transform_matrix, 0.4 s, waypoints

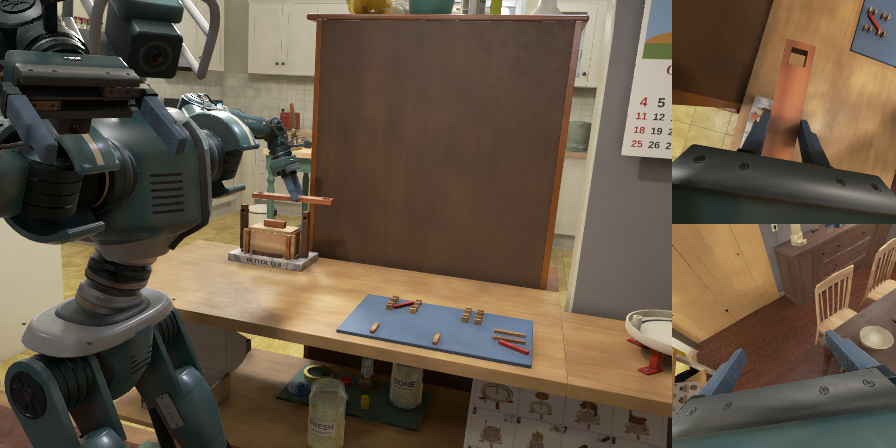R 325 -408 1271, 80 -34 -50, -40 -91 -2, 110. L 12 741 1020, 41 3 -91, 9 -100 1, 39. Base. Camera 686 -831 1324, -32 92 -22, 94 34 5
right matrix: 0.448 -0.404 0.798 0.325 -0.217 -0.914 -0.342 -0.408 0.867 -0.020 -0.497 1.271; gripper: 0.110
left matrix: 0.908 0.085 0.411 0.012 0.081 -0.996 0.029 0.741 0.412 0.007 -0.911 1.020; gripper: 0.039
base: 0.000 0.000 0.000

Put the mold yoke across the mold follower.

right matrix: 0.448 -0.405 0.797 0.325 -0.217 -0.914 -0.342 -0.408 0.868 -0.019 -0.497 1.271
left matrix: 0.912 0.012 0.411 -0.048 0.013 -1.000 0.000 0.749 0.411 0.005 -0.912 1.005; gripper: 0.029
